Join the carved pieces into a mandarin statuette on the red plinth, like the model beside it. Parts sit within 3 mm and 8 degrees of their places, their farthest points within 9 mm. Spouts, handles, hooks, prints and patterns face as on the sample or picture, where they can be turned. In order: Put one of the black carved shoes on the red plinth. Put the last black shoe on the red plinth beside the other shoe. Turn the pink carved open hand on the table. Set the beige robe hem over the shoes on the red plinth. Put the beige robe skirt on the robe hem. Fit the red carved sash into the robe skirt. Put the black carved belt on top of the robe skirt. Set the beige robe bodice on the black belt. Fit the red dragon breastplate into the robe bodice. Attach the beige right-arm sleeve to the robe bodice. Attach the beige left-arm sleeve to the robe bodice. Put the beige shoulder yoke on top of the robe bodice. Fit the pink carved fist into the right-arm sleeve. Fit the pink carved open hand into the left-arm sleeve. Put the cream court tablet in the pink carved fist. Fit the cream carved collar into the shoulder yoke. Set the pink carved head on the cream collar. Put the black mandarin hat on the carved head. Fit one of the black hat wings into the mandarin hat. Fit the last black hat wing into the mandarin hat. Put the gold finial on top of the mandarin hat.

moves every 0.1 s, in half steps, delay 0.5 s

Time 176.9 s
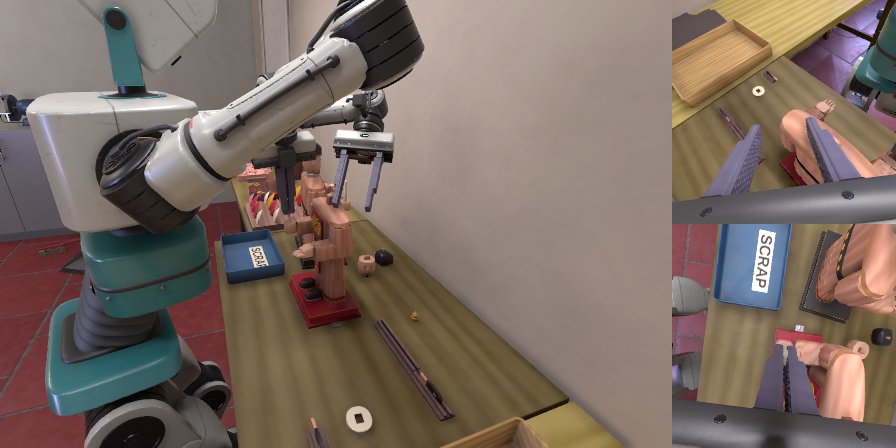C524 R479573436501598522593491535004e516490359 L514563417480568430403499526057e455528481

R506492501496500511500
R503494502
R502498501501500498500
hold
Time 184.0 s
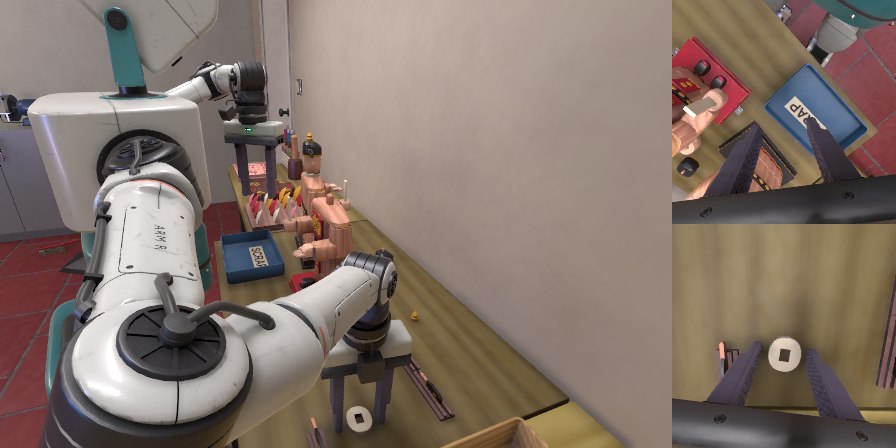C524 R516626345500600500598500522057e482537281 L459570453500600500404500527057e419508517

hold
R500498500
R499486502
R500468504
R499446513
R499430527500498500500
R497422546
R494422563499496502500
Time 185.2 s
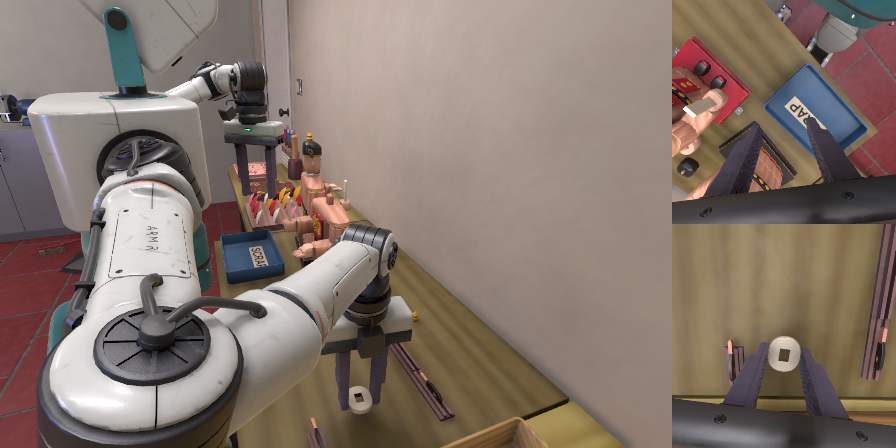C524 R516615348500600500597500522039e482537281 L459570453500600500404500527057e419508517

R494424570499496502500e562444565
R493426572499496502500e555440568
R492428574500496500500
R489432576502496501500
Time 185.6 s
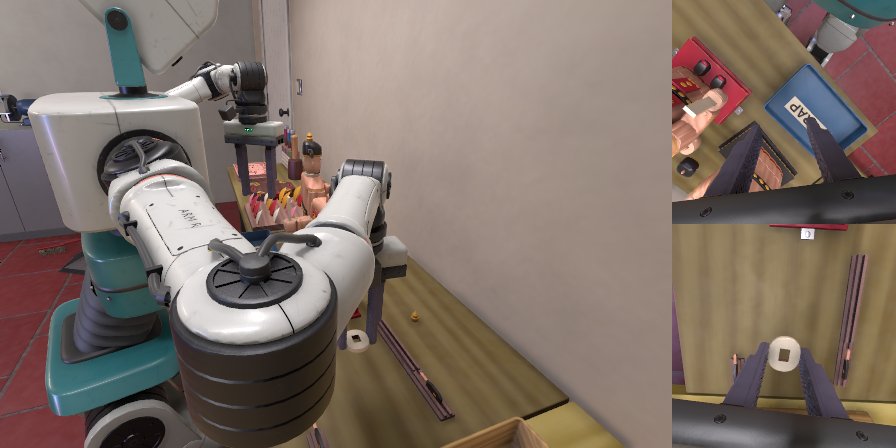C524 R515597362500600500597500526039e497532289 L459570453500600500404500527057e419508517

R487434580502496501500
R486438582502496501500
R484446585501496498500
R481452590e513448590
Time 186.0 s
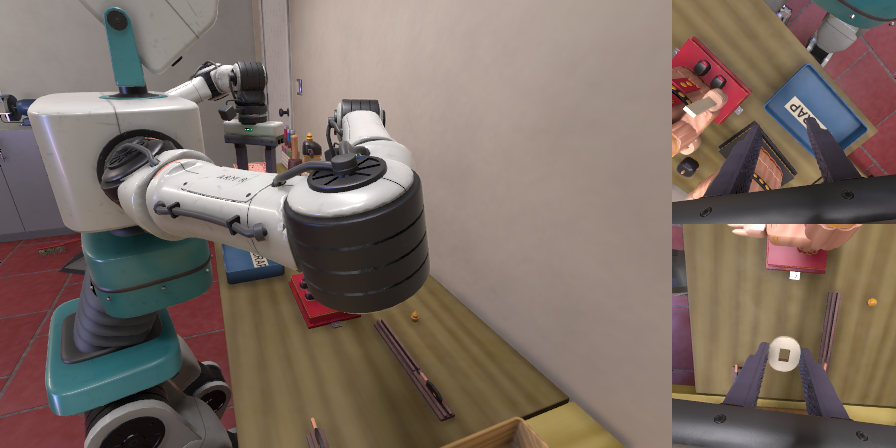C524 R513580378500600499596500529039e511520304 L459570453500600500404500527057e419508516

R477456593502498501500e505450593
R478458591502496501500e499458591
R479466589e495468589
R479478582e493476581 L500500500
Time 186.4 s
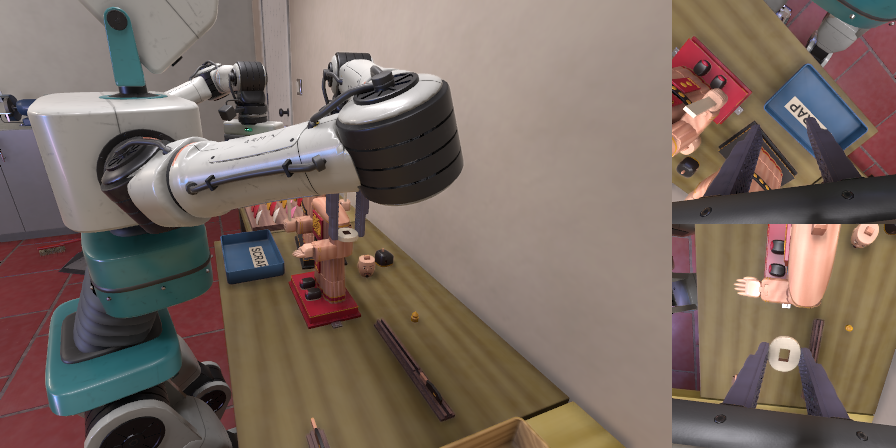C524 R510565395500600499595501532039e519509322 L459570453500600500404500527057e419508516

R485502554
R495520525
R501518507
hold
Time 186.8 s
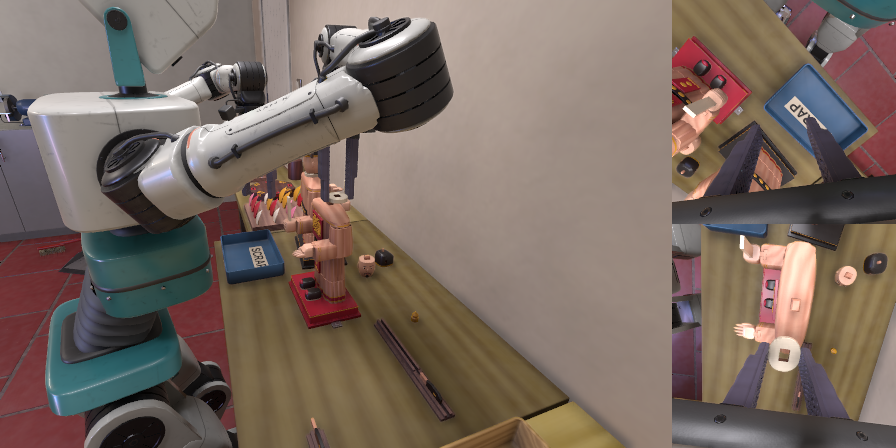C524 R506555415500600499594501534039e520498343 L459570453500600500404500527057e419508516

R499502497500498500500
hold
R500500500
hold
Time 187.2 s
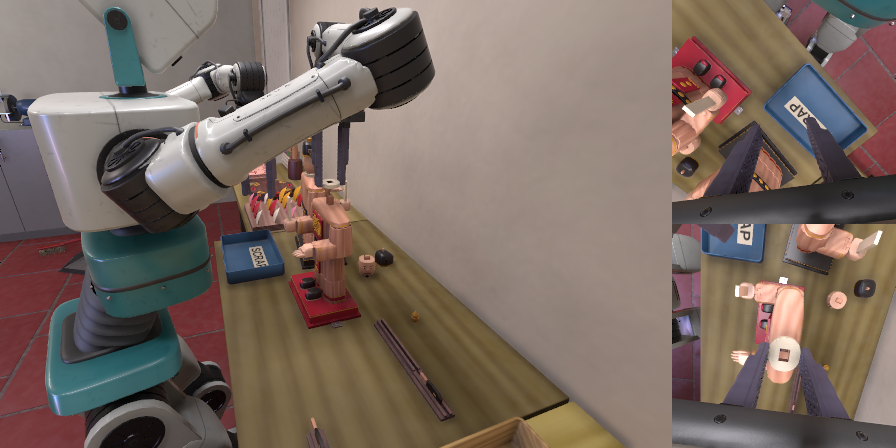C524 R503555427500600499594500534039e520495355 L459570453500600500404500527057e419508517

R500504500
R501508498
R501510498502502501500
R501508498
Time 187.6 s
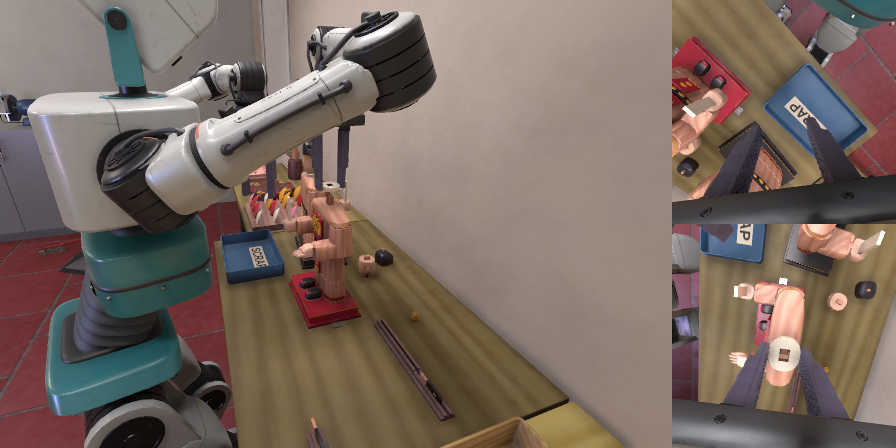C524 R503556427500600499594500535039e520496355 L459570453500600500404500527057e419508517

R500508500
R500508500
R500510500
R500510500
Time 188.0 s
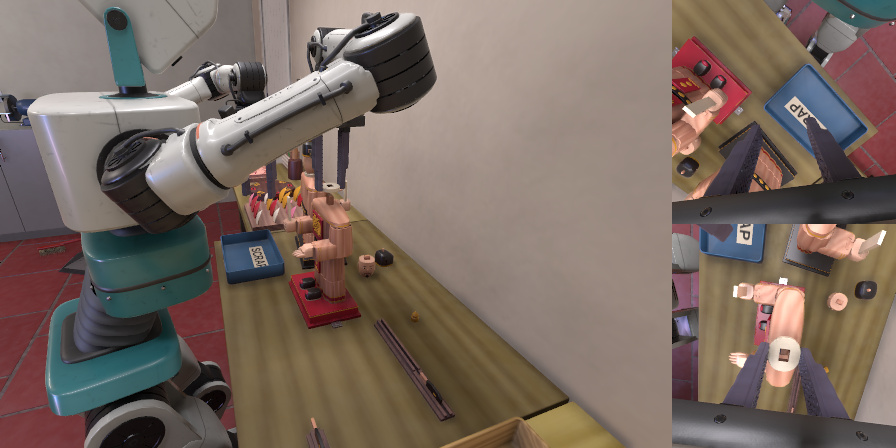C524 R503556427500600499594500535039e520496355 L459570453500600500404500527057e419508517

R500516500
R500520500
R500520500
R500518500
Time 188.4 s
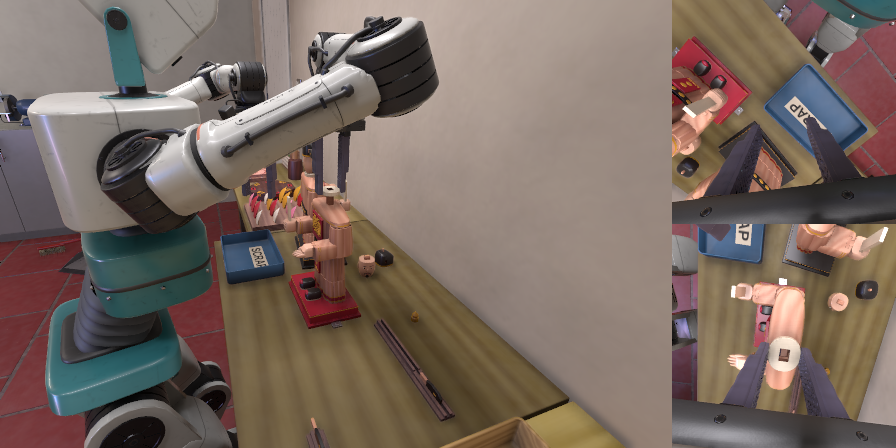C524 R503558427499600500594500534039e521497354 L459570453500600500404500527057e419508517

R500510500
hold
R500500500
hold
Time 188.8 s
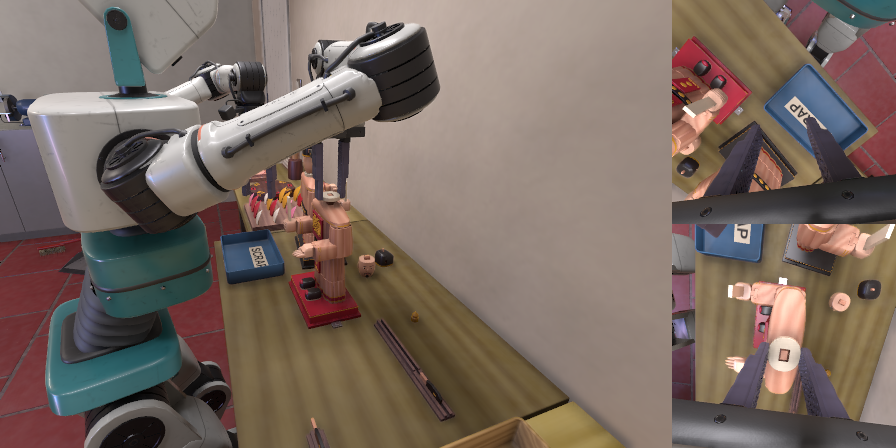C524 R503562427499600500594500534039e521499354 L459570453500600500404500527057e419508517

hold
R500500500500500500525
hold
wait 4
R500492500
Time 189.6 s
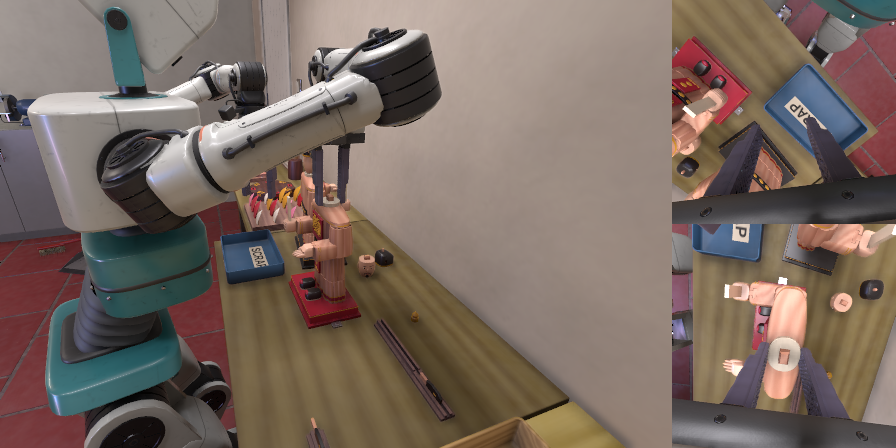C524 R503564427500600500594500534039e522500354 L459570453500600500404500527057e419508517

R500476500
R509464512500504500500
R526460531500510500500
R543478550500516500500
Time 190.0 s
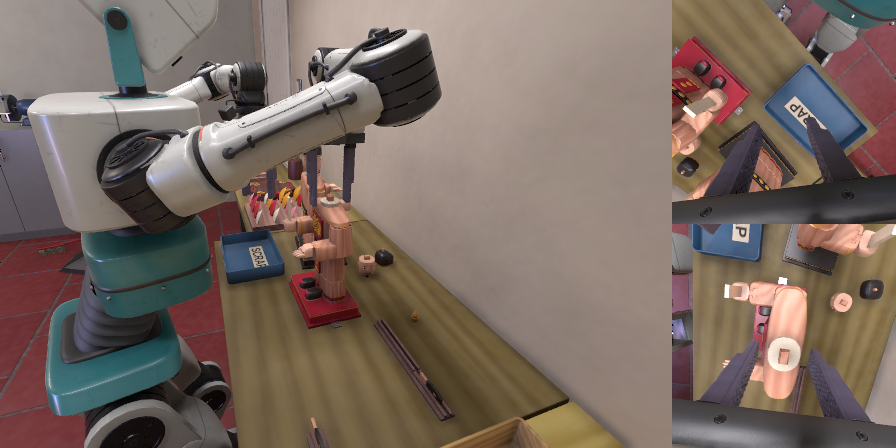C524 R503564427500600500594500534064e522500354 L459570453500600500404500527057e419508517

R557508562500522500500e494500552
R561536567499524497500
R559550566499522497500
R550560558501518498500
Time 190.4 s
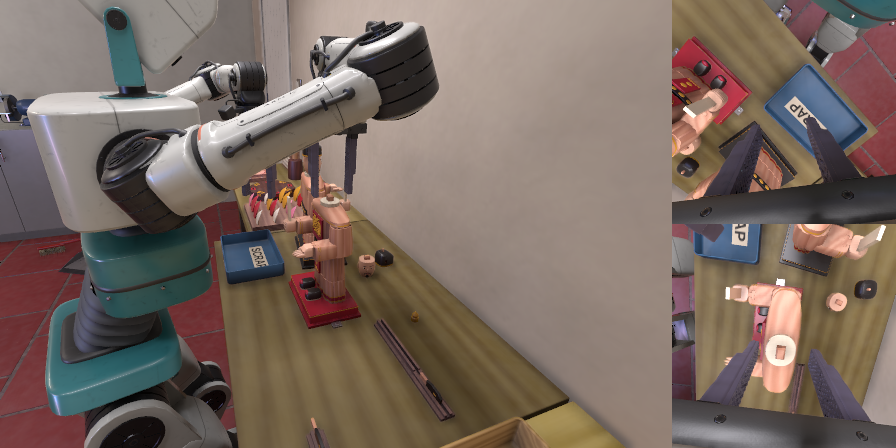C524 R504558429499600500595500532064e521498355 L459570453500600500404500527057e419508517

R543570550501516498500
R537578540501514498500
R529584530501510498500
R520586521501508498500
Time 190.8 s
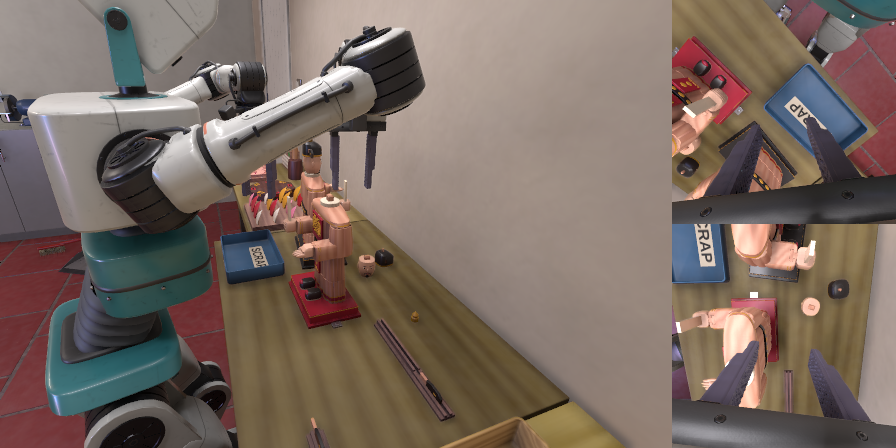C524 R516561442500600499599500517064e520498366 L459570453500600500404500527057e419508517

R513586514
R507586508503502499500
R502586504
R500574500
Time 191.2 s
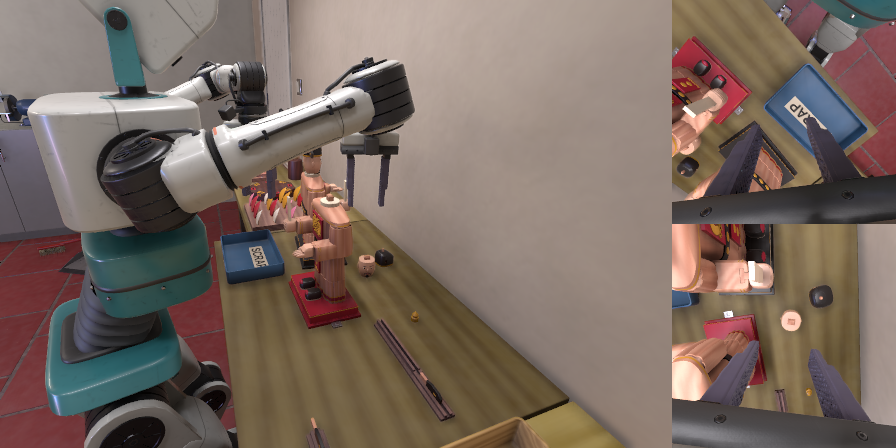C524 R525577452500600499600500505064e520506377 L459570453500600500404500527057e419508517

R500554500e501520505
R500532500
hold
hold
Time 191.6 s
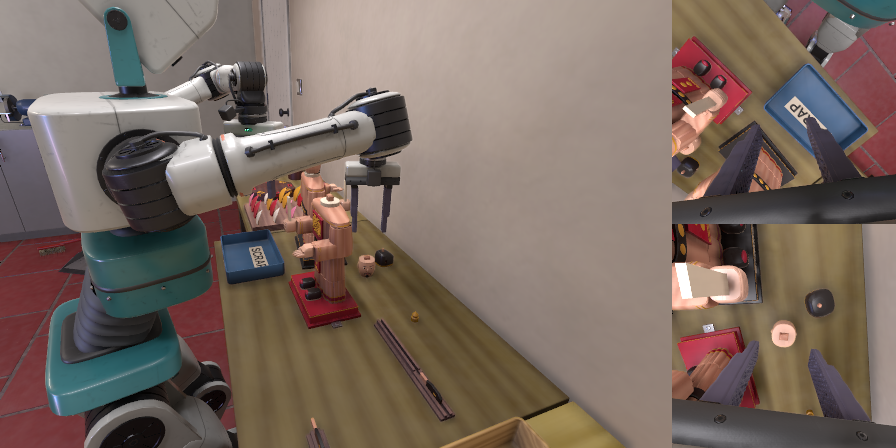C524 R528596455500600499600500502064e521516381 L459570453500600500404500527057e419508517

hold
hold
R500508500500498500500
R500520500500496500500
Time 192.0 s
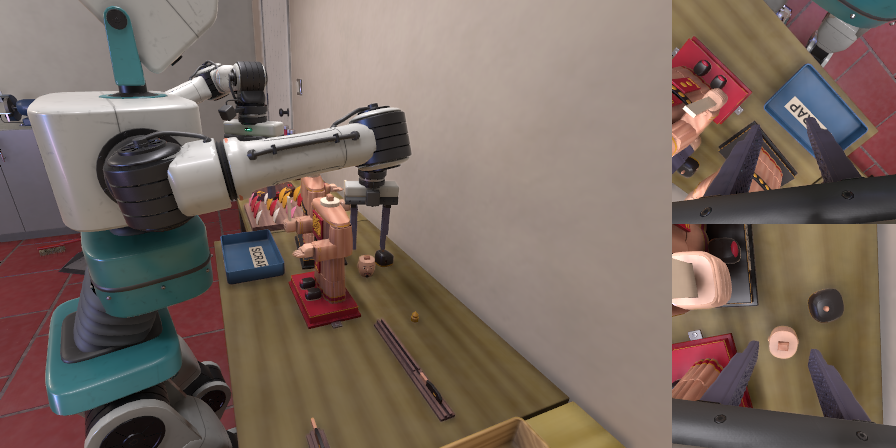C524 R528606455500600500600500502064e522522382 L459570453500600500404500527057e419508517

R500534500500496500500
R498542499500496500500
R498544499
R500544500
R500536500
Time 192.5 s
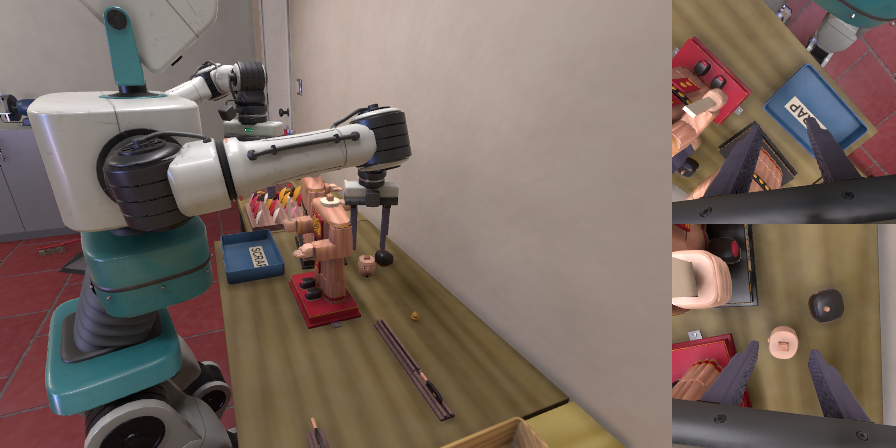C524 R528607455500600500600500503064e522522382 L459570453500600500404500527057e419508517

R500526500
R502512501
R500504500
hold
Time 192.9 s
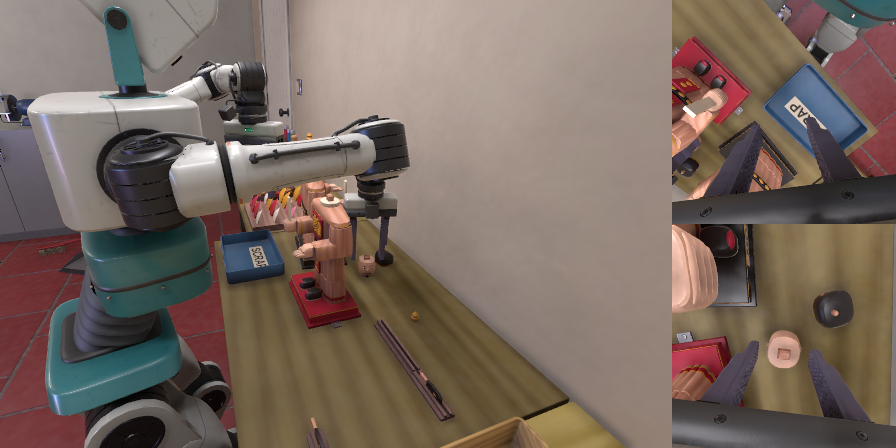C524 R527615455500600500600500505064e522526383 L459570453500600500404500527057e419508517

R500500500
R500500500500500500460
R500500500500500500460
R500500500500500500460
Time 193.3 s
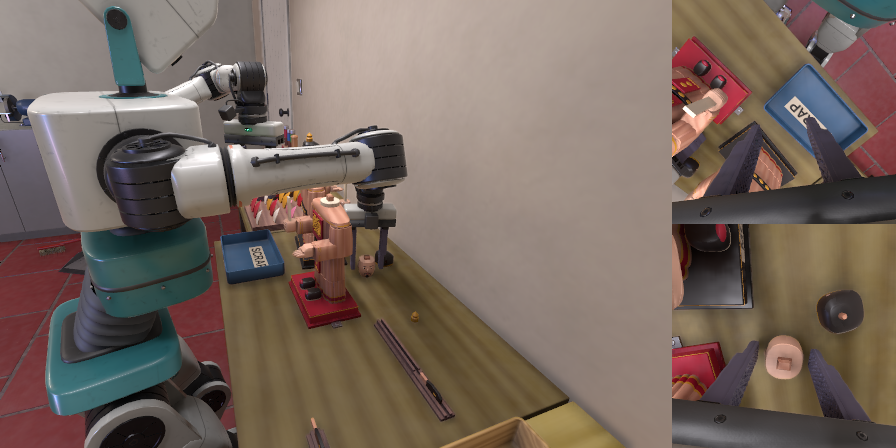C524 R528621455500600500600500505064e521530384 L459570453500600500404500527057e419508517

hold
R500500500500500500460
R500500500500500500460
R500500500500500500490
R500500500500500500490
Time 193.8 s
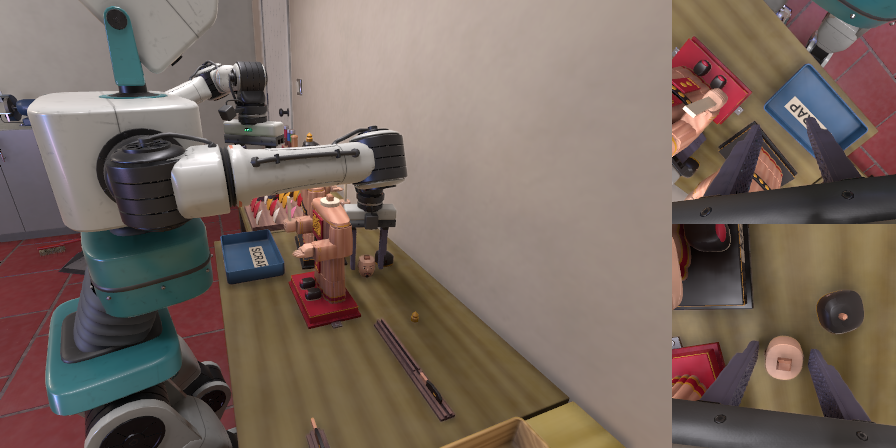C524 R527621455500600500600500505064e521530384 L459570453500600500404500527057e419508517

R500498500500500500490
R500484500
R500466500500502500500
R499444495500508500500
R495424488500518500500
R490410481500532500500
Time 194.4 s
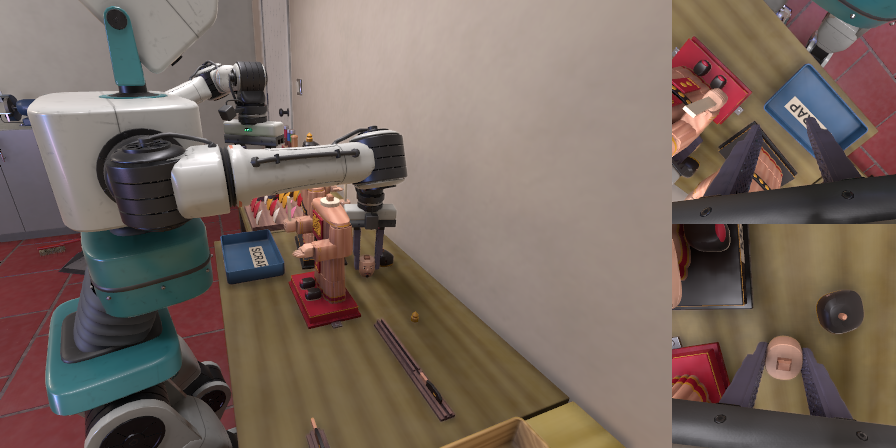C524 R527621455500600500600500505043e521530384 L459570453500600500404500527057e419508517

R487404474499544502500
R487400470497550501500e497436468
R487400470497552501500e494436471
R487400470497552501500e492442470
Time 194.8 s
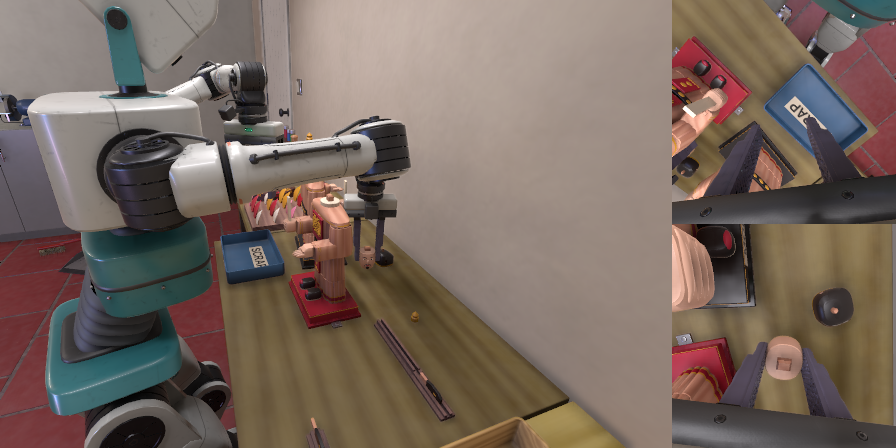C524 R527612454500600500600500501043e522526382 L459570453500600500404500527057e419508517

R486402469499552502500e490446469
R484404468500550500500e487446467
R478404467500548500500
R469408466497548501500
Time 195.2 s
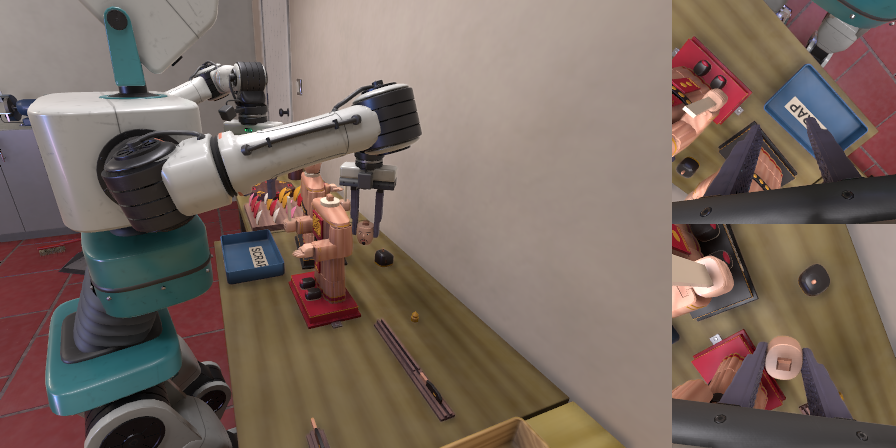C524 R525591448501600500595499468043e523513375 L459570453500600500404500527057e419508517

R461414464497546501500
R451420461500542500500
R442430460500538500500
R441458462499532502500
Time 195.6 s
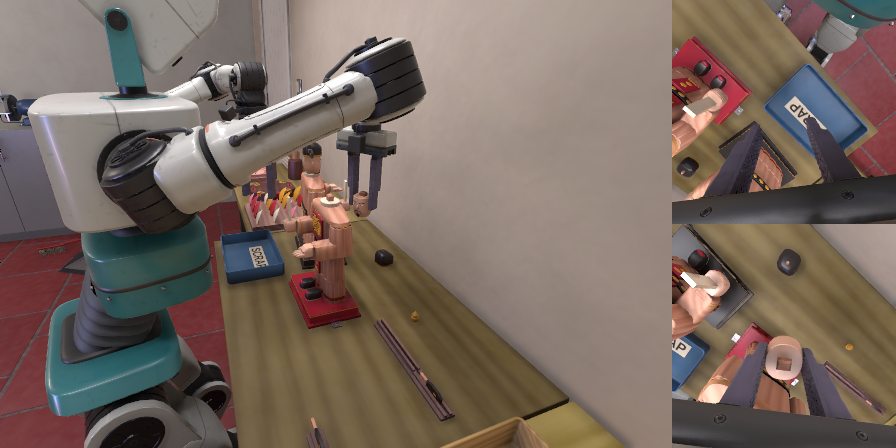C524 R521569442500600500576500434043e520501367 L459570453500600500404500527057e419508517

R447486468499528502500
R468512479499518502500
R489526491e501500494
R500522500
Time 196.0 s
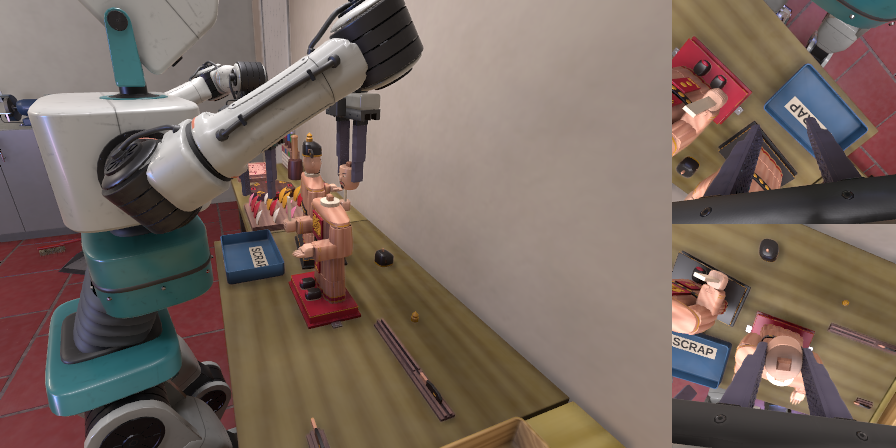C524 R512551433501600500550500413043e516490360 L459570453500600500404500527057e419508517

hold
hold
R500500500
hold
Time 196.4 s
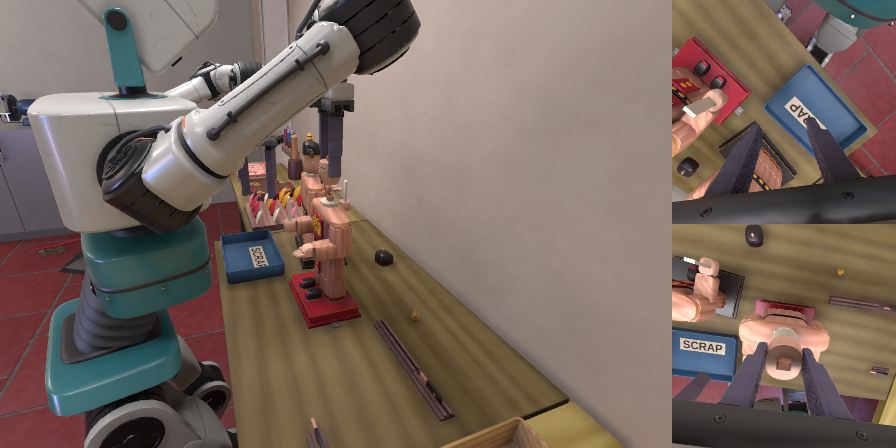C524 R502549427500600500534500406043e514486354 L459570453500600500404500527057e419508517

R500504500
R501508498
R501508498
R501508498503500499500
R498508499
R498508499500500500500
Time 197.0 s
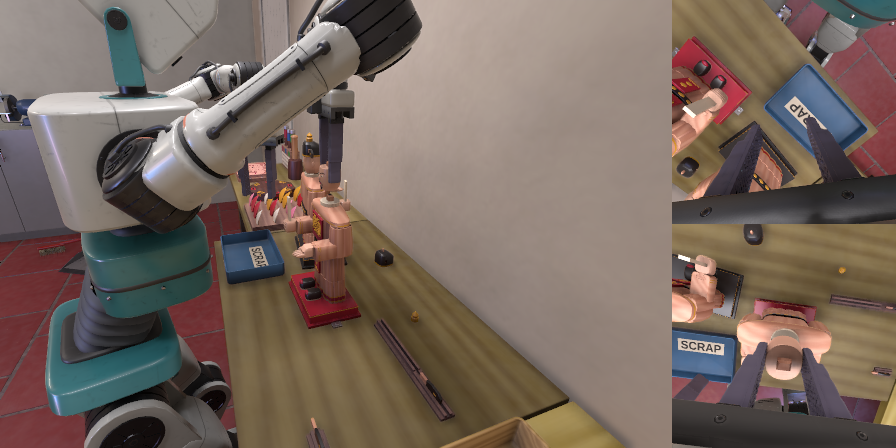C524 R503551428500600499534499406043e514486354 L459570453500600500404500527057e419508517

R500510500
R502512501
R500518500
R500522500
